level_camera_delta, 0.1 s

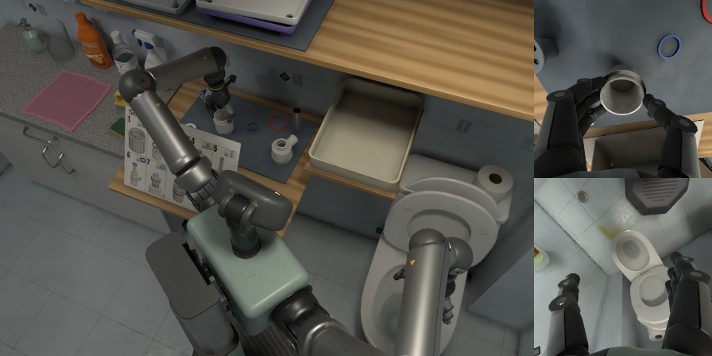R 345 1111 377, 0 100 0, -56 0 83, 126, tips 0 -75 145, 23 74 147, 0 74 147, -23 74 147. L -221 1253 1117, 1 100 1, 75 0 -66, 59, tips 0 37 145, 23 -32 146, 0 -39 147, -23 -31 146. Base. Camera 1339, -4 83 55, 100 4 0

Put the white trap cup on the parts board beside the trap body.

R500500500 L501492498500500500485t500489499i500505499m500511499r500502500 B500500500
